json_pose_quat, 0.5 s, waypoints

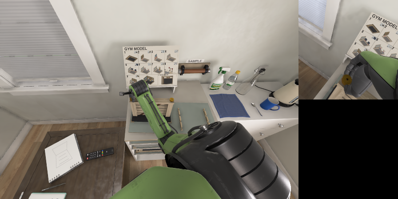R 550 -192 230, 7 16 -98, 92 -38 0, 24, tips 8 27 123, 24 66 125, 7 68 125, -10 43 56. Base. Head -33 52. Camera 113 -42 791, 52 -34 -79, -55 -84 0
{"arm": {"position": [0.550, -0.192, 0.230], "rotation": [0.050, -0.828, -0.554, -0.073], "gripper": 0.024, "thumb": [0.008, 0.027, 0.123], "index": [0.024, 0.066, 0.125], "middle": [0.007, 0.068, 0.125], "ring": [-0.010, 0.043, 0.056]}, "base": [0.000, 0.000, 0.000], "head": [-0.577, 0.906]}

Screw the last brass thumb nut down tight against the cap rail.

{"arm": {"rotation": [0.037, -0.809, -0.585, -0.050], "gripper": 0.031, "thumb": [0.014, 0.024, 0.124], "index": [0.023, 0.069, 0.125], "middle": [0.006, 0.070, 0.125], "ring": [-0.010, 0.040, 0.065]}}
